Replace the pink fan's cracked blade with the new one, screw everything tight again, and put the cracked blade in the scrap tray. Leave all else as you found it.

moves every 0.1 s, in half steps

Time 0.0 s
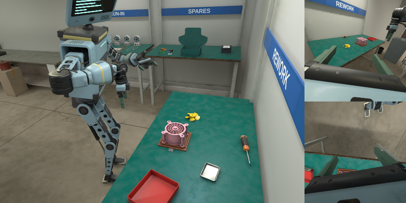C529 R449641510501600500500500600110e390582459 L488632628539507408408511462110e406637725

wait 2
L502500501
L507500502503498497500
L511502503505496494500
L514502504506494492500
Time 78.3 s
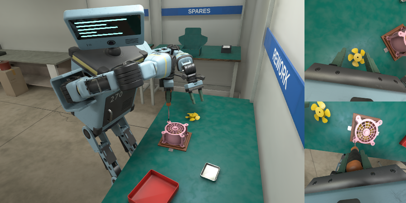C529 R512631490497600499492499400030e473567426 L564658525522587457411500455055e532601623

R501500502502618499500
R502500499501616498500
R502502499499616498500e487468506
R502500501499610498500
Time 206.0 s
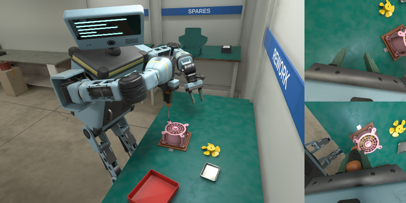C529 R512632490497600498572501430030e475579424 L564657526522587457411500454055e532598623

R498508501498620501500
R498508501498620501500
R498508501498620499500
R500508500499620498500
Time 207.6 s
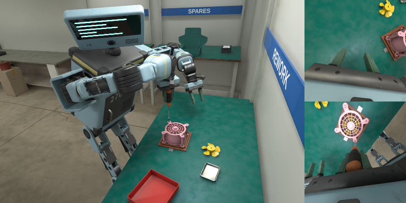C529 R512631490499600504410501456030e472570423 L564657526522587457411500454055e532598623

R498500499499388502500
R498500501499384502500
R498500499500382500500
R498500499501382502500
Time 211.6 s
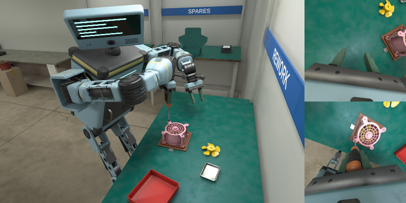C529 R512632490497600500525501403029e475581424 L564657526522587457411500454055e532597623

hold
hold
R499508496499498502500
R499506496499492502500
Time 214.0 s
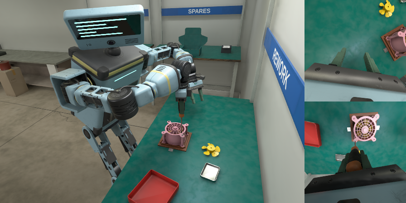C529 R527628456504600499512501599029e467587409 L564657526522587457411500454055e532597623

R499500502500484500500
R500500500500498500500
hold
hold
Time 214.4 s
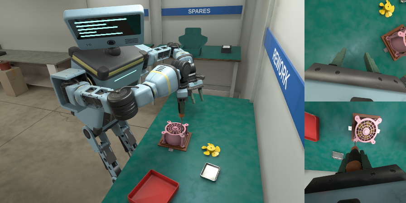C529 R527629456505600499504500600029e467587409 L564657526522587457411500454055e532597623

R504506499
R506514498
R504520501
R502520499500508500500
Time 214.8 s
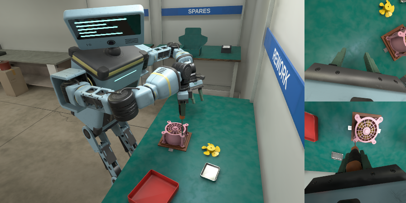C529 R528632456505600499505500600029e467588409 L564657526522587457411500454055e532597623

R499512498500548500500
R498508499500592500500
R498508499500614500500
R497508497500618500500
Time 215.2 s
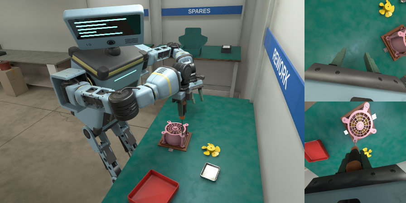C529 R528632456503600497565500576029e468588409 L564657526522587457411500454055e532597623

R495508497500618500500
R496508499499618498500
R496508499500618500500e504494505
R496508499500620500500
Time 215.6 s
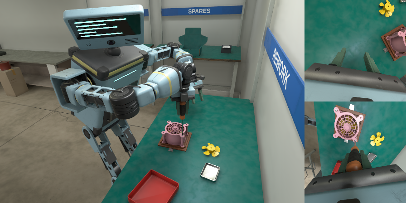C529 R527632456500600496600500500029e468587410 L564657526522587457411500454055e532598623

R496508501500620500500
R496508501500618500500
R496508501500618500500
R497508503500620500500
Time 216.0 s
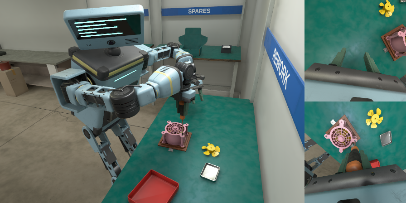C529 R527632457497600498564500424029e469587411 L564657526522587457411500454055e532598623

R497508503500620500500
R499508502500618500500
R499508502502618501500
R501508502502620501500
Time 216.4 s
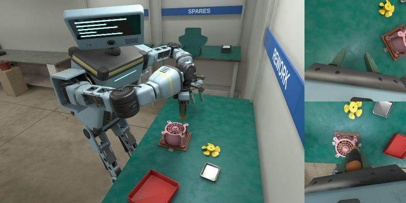C529 R527632457497600501483500401029e468587411 L564657526522587457411500454055e532598623

R501508502502620499500e496494495
R501508502500620500500
R501508502500618500500
R502508499502618499500
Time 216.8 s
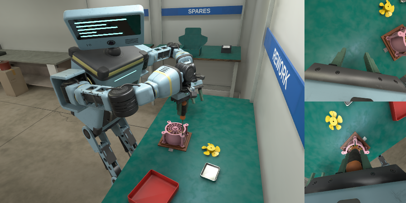C529 R528632457499600504414501449029e467585410 L564657526522587457411500454055e532598623

R502508499502618499500
R502508499502612499500
R500508500500572500500
hold
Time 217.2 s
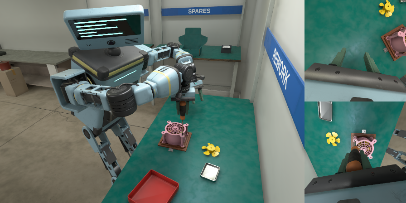C529 R528632457502600504401501510029e466584409 L564657526522587457411500454055e532598623

hold
hold
R499500498
R499494498502494501500
R499492498502454501500
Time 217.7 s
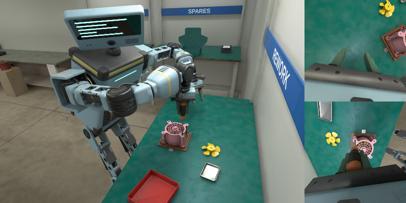C529 R528631457501600505400501505029e466584409 L564657526522587457411500454055e532598623

R498494499501408502500
R498498499501386502500
R498500501501384502500
R498500501500384500500
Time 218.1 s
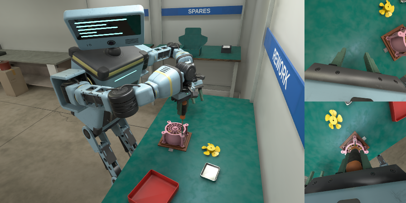C529 R527631457496600505428501430029e467585410 L564657526522587457411500454055e532598623

R498500501500382500500
R499500498499382502500
R499500498499382502500
R499500498501382502500
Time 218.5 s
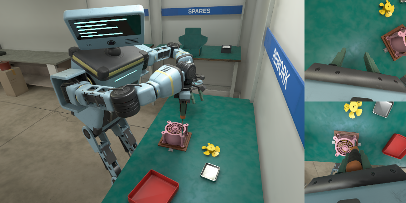C529 R527631457495600500507500400029e469586411 L564657526522587457411500454055e532598623

R499500498501382502500
R501500498501382502500
R501500498501384502500
R502500499501384502500
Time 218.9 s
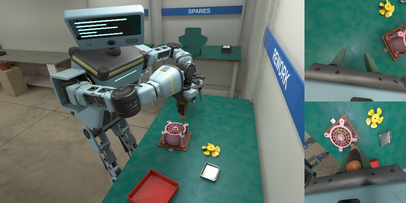C529 R527631456496600496580501441029e469587412 L564657526522587457411500454055e532598623

R502500499501382502500
R502500499501382502500
R502500499501382502500
R500500500501382502500
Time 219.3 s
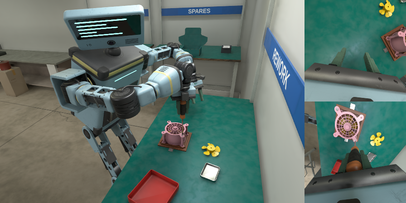C529 R528631456500600495597501524029e469587411 L564657526522587457411500454055e532598623

R500500500501382502500
R502500501501382502500
R502500501501384502500
R501500502501382502500
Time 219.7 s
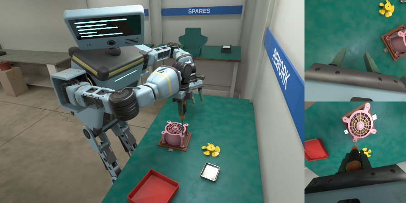C529 R528631456504600497545501589029e468588410 L564657526522587457411500454055e532598623

R501502502500390500500
R501510502500430500500
R500516500498482501500
R500512500500544500500
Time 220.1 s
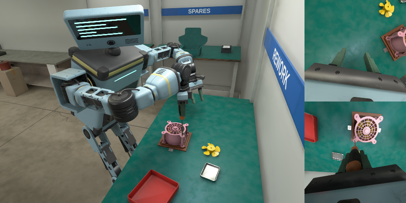C529 R528632456505600499510501599029e467589409 L564657526522587457411500454055e532598623

R499512498500592500500
R499512498500614500500
R499512496499620498500
R499512496499620498500
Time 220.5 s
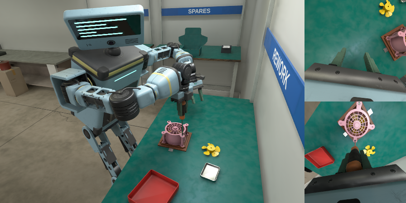C529 R528632456503600496579500561029e468589410 L564657526522587457411500454055e532598623

R499512496499620498500e504496505
R499512498499620498500
R498512499499622498500
R498512499500620500500
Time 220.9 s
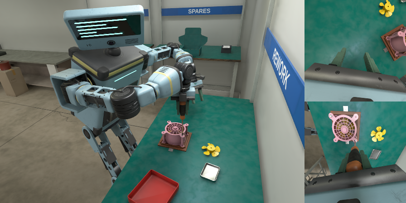C529 R528632456499600495598500478029e469588411 L564657526522587457411500454055e532598623

R498512499500620500500
R498512499498620501500
R498512501498620501500
R498512501500622500500
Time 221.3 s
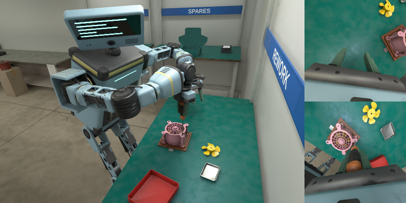C529 R527632457496600498547501412029e469588412 L564657526522587457411500454055e532598623

R498512501500620500500
R498512501500620500500
R499512502500620500500
R501512502500620500500
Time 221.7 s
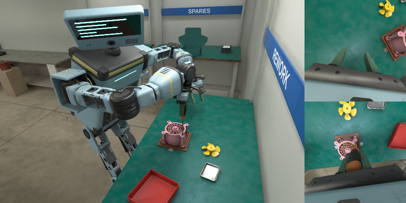C529 R527632457496600503463501407029e468588411 L564657526522587457411500454055e532598623

R500512500500620500500
R500512500500620500500
R502512499500620500500
R502510499500622500500e494494494
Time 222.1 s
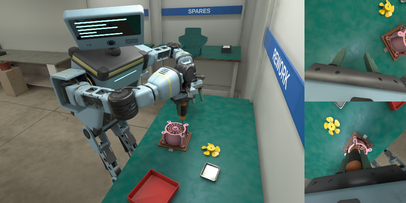C529 R528632457500600505405501469029e467588409 L564657526522587457411500454055e532598623

R502510499502614499500e494492494
R500510500500572500500
R500510500501528502500
hold
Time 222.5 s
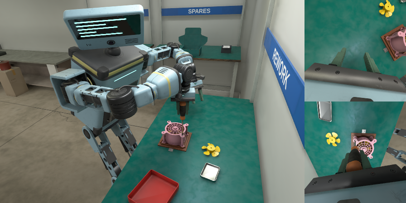C529 R528632457501600505401501511029e466586408 L564657526522587457411500454055e532598623

hold
R500502500
R500492500500494500500
R498490501501454502500
R498492501501410502500
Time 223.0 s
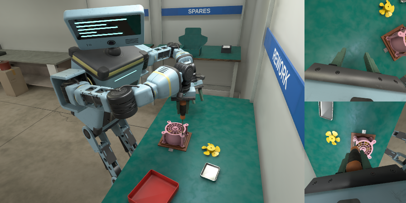C529 R528631457500600505400501497029e467585409 L564657526522587457411500454055e532598623

R498500501501386502500
R498500499501382502500
R498500499501382502500
R498500499500384500500
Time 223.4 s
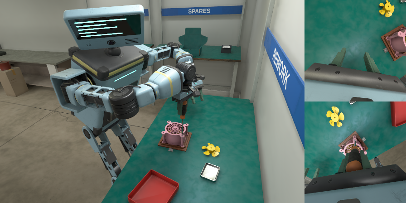C529 R527631457496600504436501423029e468587410 L564657526522587457411500454055e532598623

R499500498500382500500
R499500498499382502500
R499500498499384502500
R499500498501384502500
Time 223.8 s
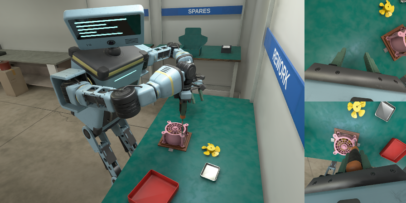C529 R527631456494600499518500402029e469587412 L564657526522587457411500454055e532598623

R501500498501382502500
R502502499501382502500
R502502499501382502500
R502500499501382502500
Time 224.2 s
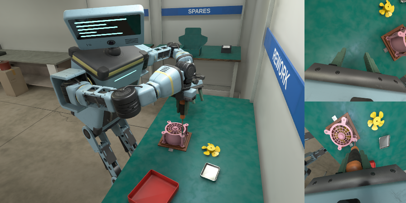C529 R527631456497600496587501450029e469588412 L564657526522587457411500454055e532598623

R502500499501382502500
R502500499501382502500
R502500499501382502500
R502500499501382502500
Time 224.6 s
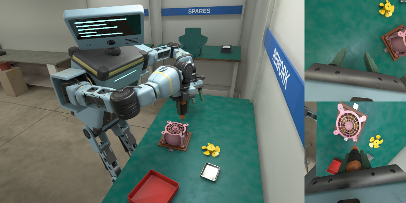C529 R528631456501600495594501534029e469588411 L564657526522587457411500454055e532598623

R501500502499382502500
R501500502501384502500
R501500502501384502500
R502502501501390502500
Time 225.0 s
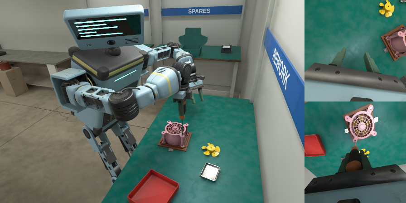C529 R528631456505600498535500594029e467589409 L564657526522587457411500454055e532598623

R501508502500430500500
R500516500500482500500
R499514498500544500500
R499510498500592500500
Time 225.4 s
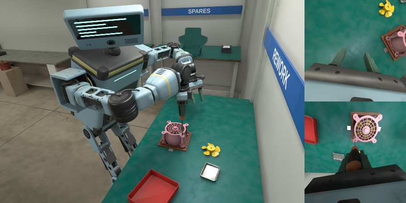C529 R528632456505600499518500598029e467590409 L564657526522587457411500454055e532597623

R499510498499614498500
R499510498499620498500
R499510498500620500500
R499510496500620500500
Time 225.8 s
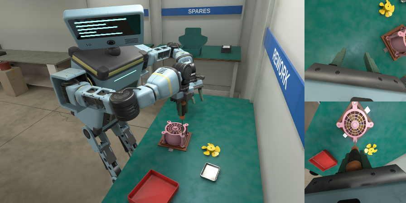C529 R528632456502600495586500551029e468589411 L564657526522587457411500454055e532598623

R498510499499620498500
R498510499499620498500
R498510499499620498500e503496503
R498510499500620500500e498478501
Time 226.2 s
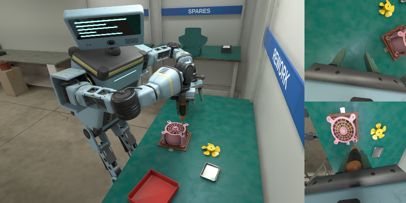C529 R528632456498600496595500468029e469589412 L564657526522587457411500454055e532598623

R498510499498620501500e499478502
R498510501498620501500e498490501
R498510501498620501500
R498510501500620500500
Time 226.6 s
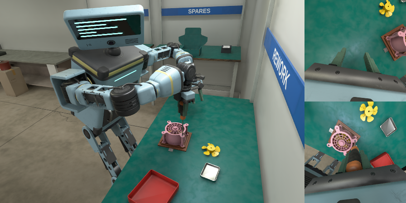C529 R527632457495600499536501407029e469585412 L564658526522587457411500454055e532598623

R498510501500620500500
R498510501500620500500
R500510500500620500500
R500510500500620500500
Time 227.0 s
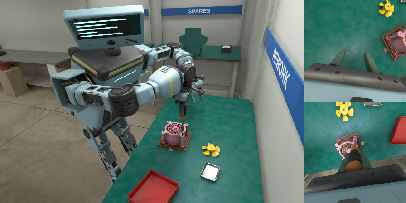C529 R527632457496600503453501412029e468585410 L564657526522587457411500454055e532598623

R500510500500620500500
R502510499500620500500
R502510499500620500500
R502510499500612500500e494488495
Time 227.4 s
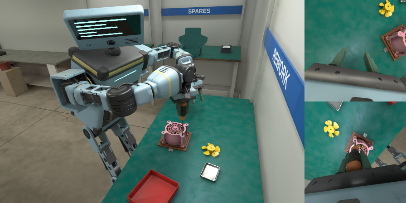C529 R528632457500600506402501479029e466584409 L564657526522587457411500454055e532598623

R502510499500572500500
R500508500500528500500
hold
hold
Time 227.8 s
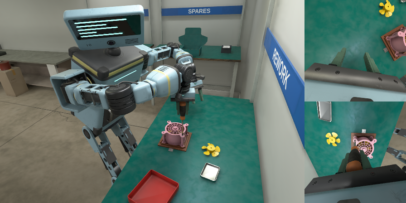C529 R528632457502600505401501511029e466582408 L564657526522587457411500454055e532598623

R500500500
R500490500501494502500
R500488500501454502500
R498492501501410502500
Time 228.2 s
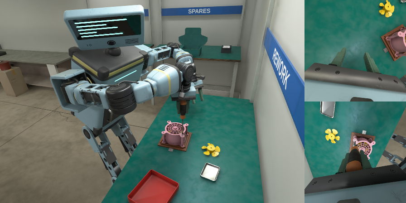C529 R528631457500600506401501488029e466581409 L564657526522587457411500454055e532598623

R496500501501386502500
R498500499501382502500
R499500498501382502500
R500500500501382502500
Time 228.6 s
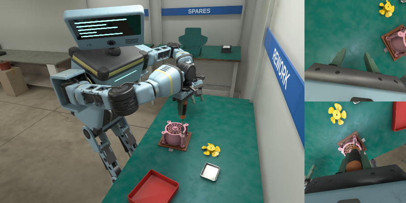C529 R527631457495600504445501416029e468584410 L564657526522587457411500454055e532598623

R498502499500382500500
R499500498500382500500
R499500498499384502500
R499500498499384502500
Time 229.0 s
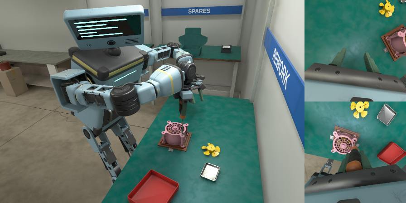C529 R527631457494600499528500404029e469585412 L564657526522587457411500454055e532598623

R499500498501382502500
R501500498501382502500
R501500498501382502500
R502500499501382502500
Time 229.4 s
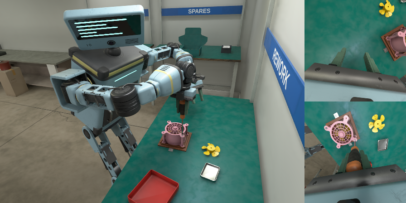C529 R527631456497600495592500460029e469586412 L564657526522587457411500454055e532598623

R502500499501382502500
R502500499501382502500
R502500501501382502500
R502500501501382502500
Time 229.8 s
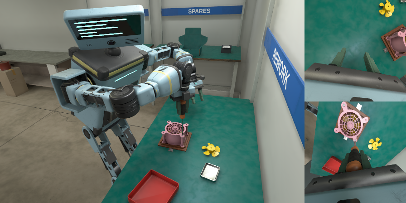C529 R528631456502600495590500544029e468586411 L564657526522587457411500454055e532598623

R502500501499382502500
R502500501499384502500
R501502502501384502500
R501502502501390502500
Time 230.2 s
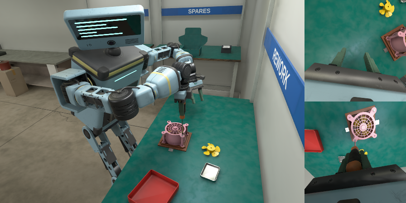C529 R528631456505600498525500597029e467588409 L564657526522587457411500454055e532598623

R500510500500430500500
R500516500500482500500
R500512500500544500500
R499508498500592500500
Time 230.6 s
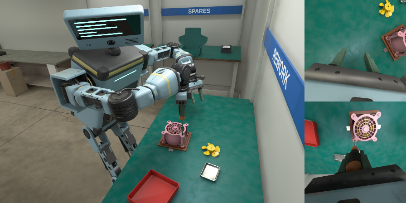C529 R528632456505600498527501596029e467589409 L564657526522587457411500454055e532598623

R499508498500614500500
R498508499499620498500e504492507
R498508499499620498500
R498508499499620498500
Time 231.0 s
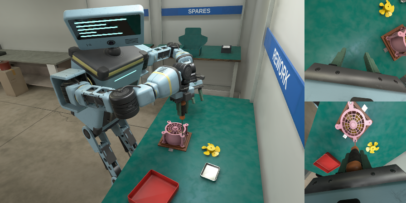C529 R528632456502600495591500542029e468587410 L564657526522587457411500454055e532598623

R498508499500620500500
R498508499500620500500
R498508499499620498500
R496508501499620498500
